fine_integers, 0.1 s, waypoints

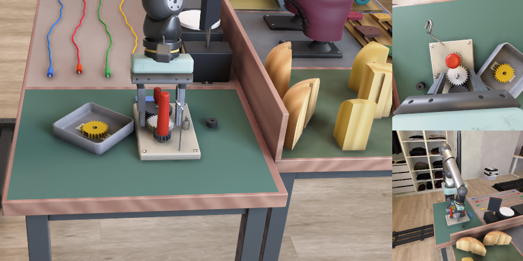R 556 -69 36, 0 -22 -97, -100 0 0, 58. Camera 426 -1066 642, 17 83 -53, 99 -15 8
55573,-6859,3616,21031,-21013,2398,5760

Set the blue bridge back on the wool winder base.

55541,-6146,4819,21024,-21012,2383,5760
